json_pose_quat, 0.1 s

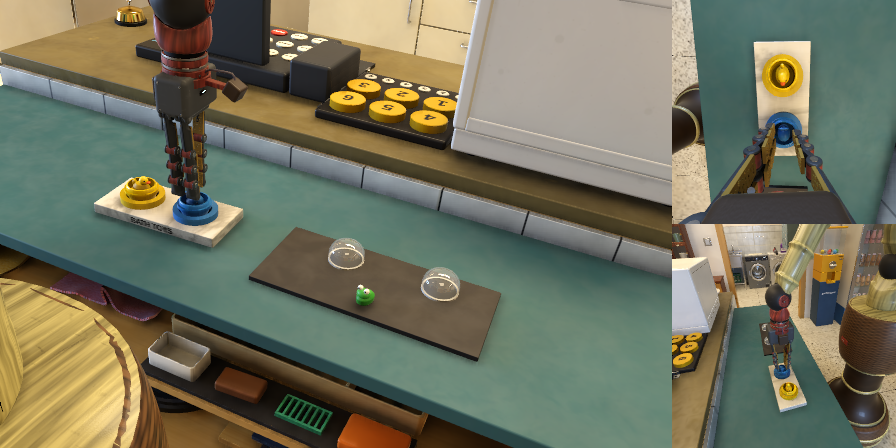R 582 159 80, 0 0 -100, 100 10 0, 27. Camera -111 -365 568, 78 31 -55, 42 -91 8
{"arm": {"position": [0.582, 0.159, 0.080], "rotation": [0.003, 0.673, 0.740, 0.000], "gripper": 0.027}}

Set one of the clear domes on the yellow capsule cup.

{"arm": {"position": [0.584, 0.135, 0.102], "rotation": [0.004, 0.673, 0.740, 0.000], "gripper": 0.067}}
